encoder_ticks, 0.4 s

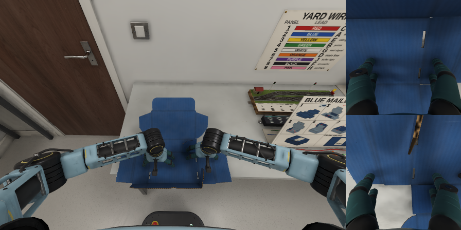R joints 41 40 -81 104 37 -73 -22, 403 -130 829, 19 0 -98, -1 100 0, 112, tips 19 -66 131, 19 67 131, -19 66 131, -19 -66 131. L joints 38 27 -78 96 41 -80 -22, 372 70 815, 3 0 -100, 0 100 0, 112, tips 19 66 131, 19 -66 131, -19 -66 131, -19 66 131. Torso joints 813. Base. Head 1 53. Camera 125 1 1505, 60 1 -80, 2 -100 0
2514,2498,1127,3232,2474,1216,1803,112,19,-66,131,19,67,131,-19,66,131,-19,-66,131,2478,2361,1160,3142,2517,1135,1794,112,19,66,131,19,-66,131,-19,-66,131,-19,66,131,813,0,0,2048,2058,2654

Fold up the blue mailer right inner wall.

2491,2672,1149,3305,2555,1273,1718,112,19,-66,131,19,66,131,-19,65,131,-19,-66,131,2474,2361,1155,3136,2512,1146,1789,101,18,61,134,19,-62,133,-19,-66,131,-19,64,132,813,0,0,2048,2057,2654
